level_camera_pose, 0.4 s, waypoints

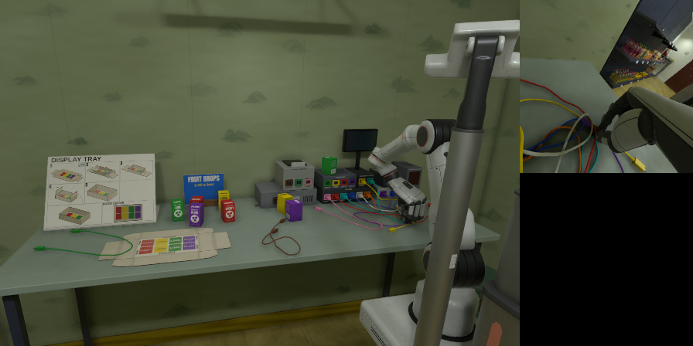R 636 550 1225, 7 100 6, 69 0 -72, 0, tips 27 55 177, 30 72 174, 9 62 106, -14 57 94, -31 56 84. Base. Camera 1391, 0 27 96, 100 -1 0
R659638556507600506569500428000t500500500i500500500m500500500r500500500l500500500 B500500500

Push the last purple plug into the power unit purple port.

R657638554506600505567500426000t502497500i499493497r499500500l501500501
